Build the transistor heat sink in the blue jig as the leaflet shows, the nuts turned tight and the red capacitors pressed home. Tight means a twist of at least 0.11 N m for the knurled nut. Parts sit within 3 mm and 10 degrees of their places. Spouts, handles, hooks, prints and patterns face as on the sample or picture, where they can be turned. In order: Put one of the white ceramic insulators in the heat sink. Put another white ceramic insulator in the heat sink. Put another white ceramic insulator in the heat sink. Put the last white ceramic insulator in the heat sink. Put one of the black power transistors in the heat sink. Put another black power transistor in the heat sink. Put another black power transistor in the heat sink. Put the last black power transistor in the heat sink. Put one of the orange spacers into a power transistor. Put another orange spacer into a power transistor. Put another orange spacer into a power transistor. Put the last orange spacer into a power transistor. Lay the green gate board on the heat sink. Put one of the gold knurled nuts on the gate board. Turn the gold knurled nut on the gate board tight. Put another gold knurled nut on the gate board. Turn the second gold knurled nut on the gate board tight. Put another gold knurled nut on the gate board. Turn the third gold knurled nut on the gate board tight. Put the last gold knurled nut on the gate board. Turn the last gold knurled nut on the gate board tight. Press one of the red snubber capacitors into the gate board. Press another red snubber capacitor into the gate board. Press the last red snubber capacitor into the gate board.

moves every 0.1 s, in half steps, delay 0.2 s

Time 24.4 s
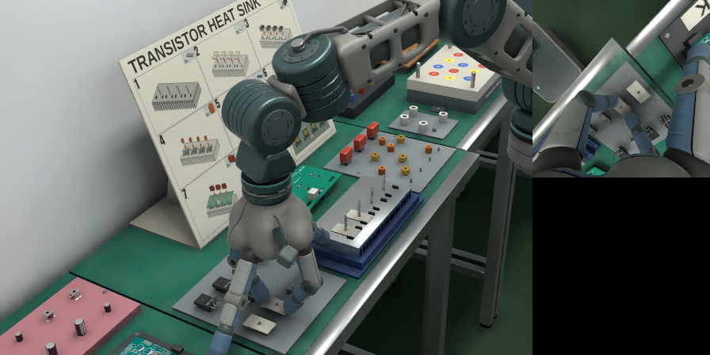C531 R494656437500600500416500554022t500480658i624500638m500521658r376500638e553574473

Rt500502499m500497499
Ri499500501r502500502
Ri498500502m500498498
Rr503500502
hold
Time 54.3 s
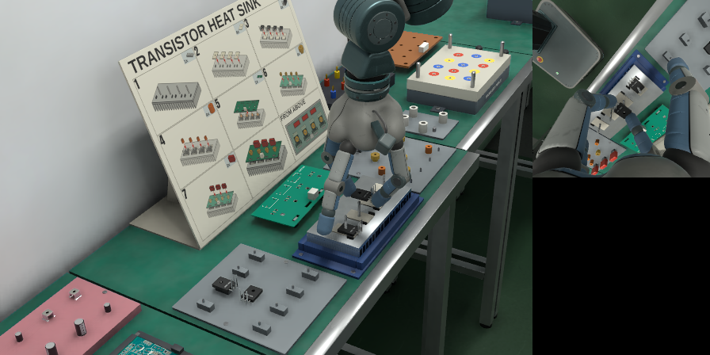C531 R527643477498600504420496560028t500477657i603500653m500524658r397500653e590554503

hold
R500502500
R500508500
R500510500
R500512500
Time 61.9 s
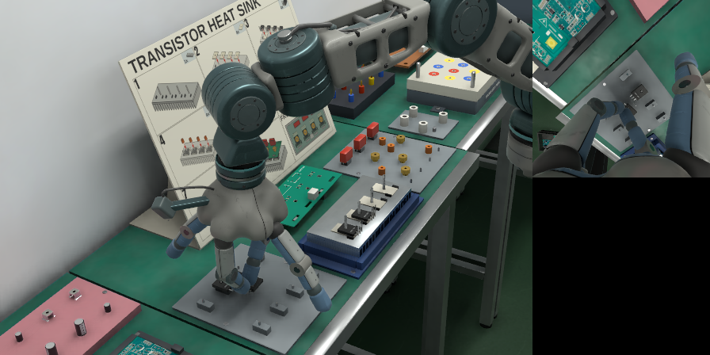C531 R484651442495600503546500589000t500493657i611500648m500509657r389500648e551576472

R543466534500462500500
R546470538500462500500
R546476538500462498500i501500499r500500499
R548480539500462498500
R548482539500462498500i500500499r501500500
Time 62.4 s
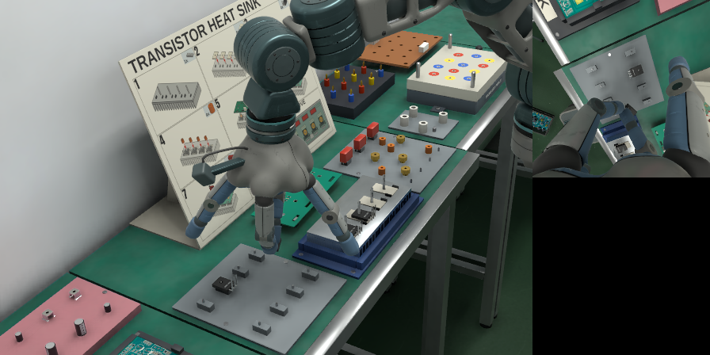C531 R494642450494600501515500599000t500493657i605500653m500509657r395500652e560567481

R548484539500464498500i498500501r503500502
R549486541500464498500i496500502
R549488541500462498500
R549488541500462498500
R551490541500462498500
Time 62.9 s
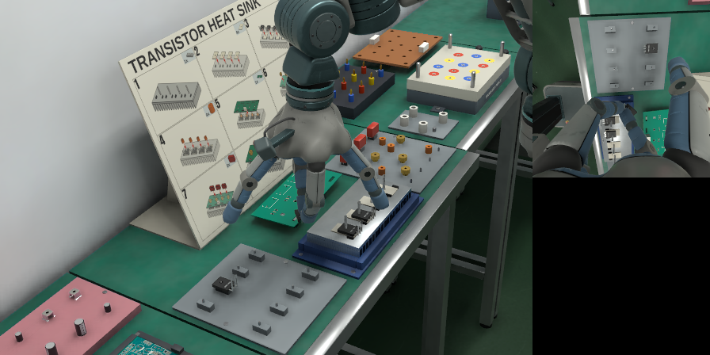C531 R507638461494600499480500598000t500493657i603500653m500509657r397500654e573559492

R551492541500464500500
R549494541500464500500
R548496539500462498500
R550498539500462498500
R551500541500462498500
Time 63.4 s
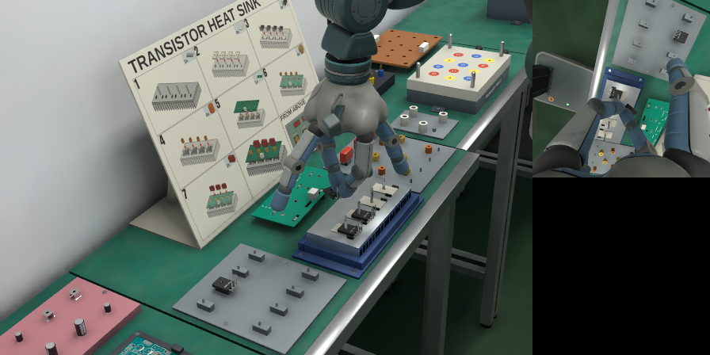C531 R520635471495600497448500586000t500493657i602500653m500509657r398500654e586554502

R551502541500462498500
R548508539500464498500
R544514538500466498500
R530518526500474498500
R514518512500484500500
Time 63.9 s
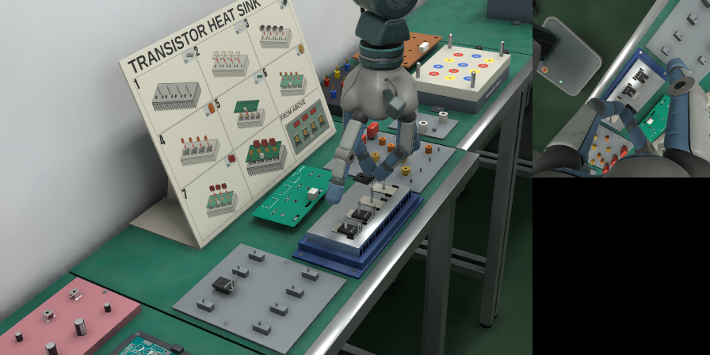C531 R533637482497600495422501563000t500493657i602500653m500509657r398500654e598551509

R505514503
hold
hold
hold
R500502500499500496500
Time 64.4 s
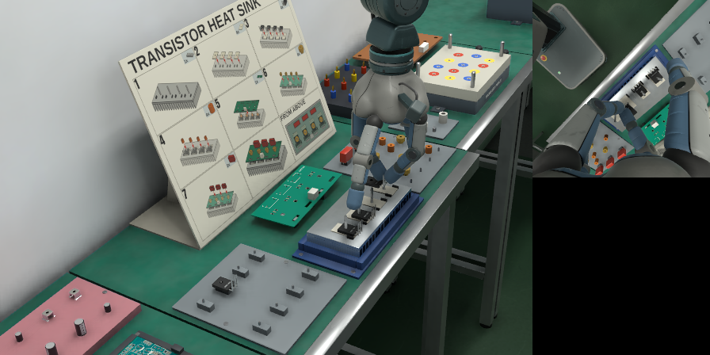C531 R536640484498600495416501555000t500493657i602500653m500509657r398500654e601550511

R502504500497498494500
R502508500497498494500
R502510500497500496500
R500512498
R500512500
R500514500501500504500
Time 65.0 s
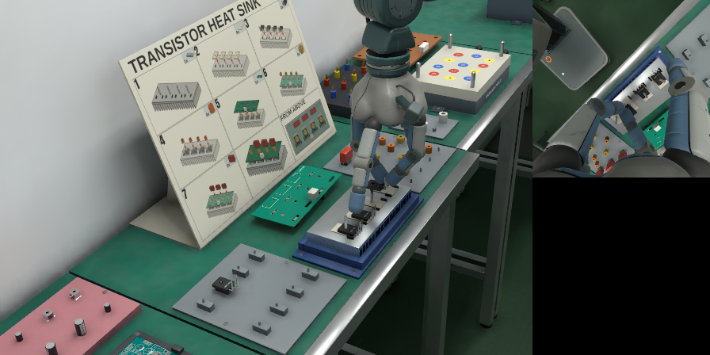C531 R536641484501600493416504554000t500493657i602500653m500509657r398500654e599551511

R502518500503500508500
R502518498505500507500
R502516498505500507500
R502512498
R502508502503500504500
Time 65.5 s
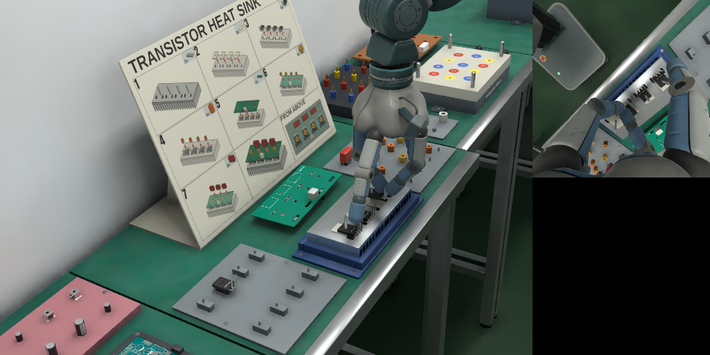C531 R536645484498600495416501554000t500493657i602500653m500509657r398500654e599551510

hold
R500502500
hold
hold
hold
Rt500502499m500496498
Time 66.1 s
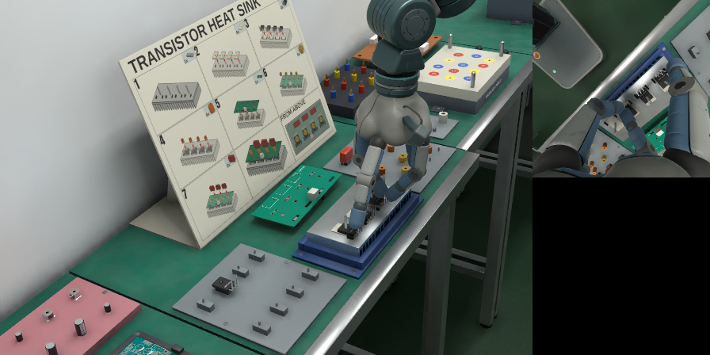C531 R536648484495600497416498554000t500493657i602500653m500509657r398500654e600551510

R502498498t500501500m500501500
R502496498t500498500m500502500
R500494500t500497500m500503500
R500492500
R500492500t500497500i503500499m500501500r497500498
Ri511500493m500499500r489500493
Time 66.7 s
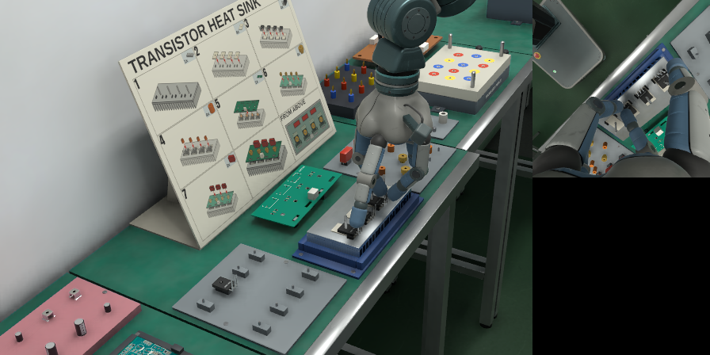C531 R537647484495600497416498554002t500491658i602500653m500511657r398500654e600551510

Ri514500491m500499500r486500491
Ri514500490r486500490
Ri512500491r488500491
Ri508500493r492500493
R500494500r495500495
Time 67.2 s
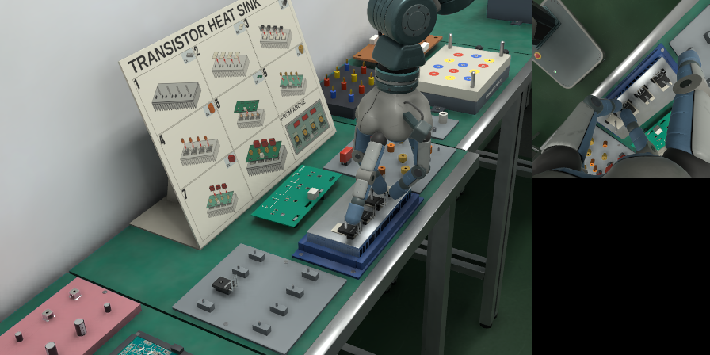C531 R537646484495600497416498554004t500489658i615500646m500511657r385500646e601551510

R500486500
R498478500i502500498
R495472497i501500499r499500499
R480472489t500488500m500512500
R458476476500500502500t500482500m500518500
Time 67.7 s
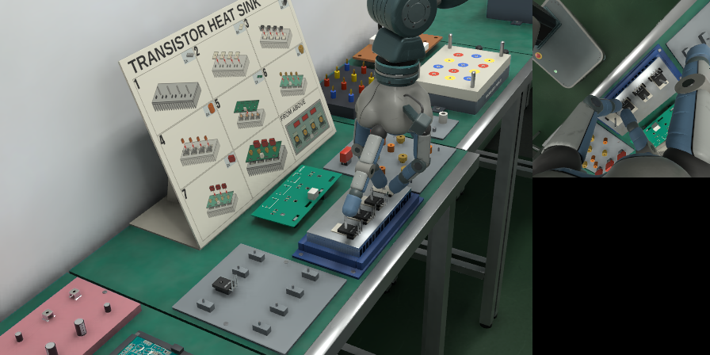C531 R536642484495600497416497554004t500489658i624500639m500511657r377500639e602550510

R436484463e446520476
R420490451498500502500
R414496448m500504500
R409500447
R409504447498500502500
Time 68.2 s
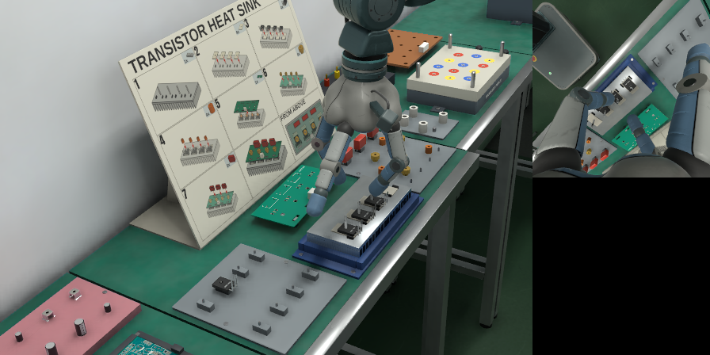C531 R522637475494600496416497554039t500471658i624500638m500528657r376500638e592553506

R411506446
R411510446
R411514446498500502500
R412520448497500505500
R414524450
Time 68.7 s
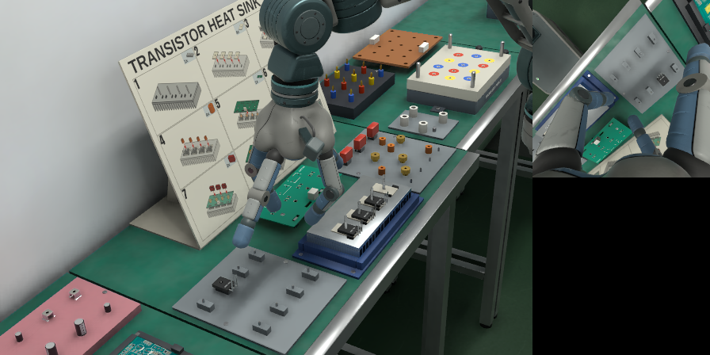C531 R498639461494600495416497554040t500471658i624500638m500529657r376500638e570562494

R422530453
R436536461
R456536474499500504500
R476528487
R491518495
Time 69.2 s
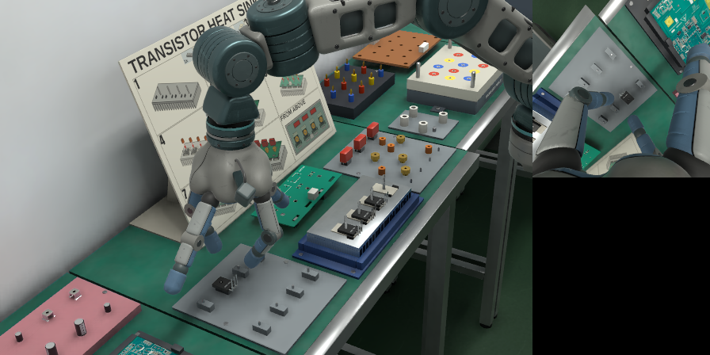C531 R479647449493600494416497554040t500471658i624500638m500529657r376500638e551574482

hold
R500502500
hold
hold
R500510500
R500522502
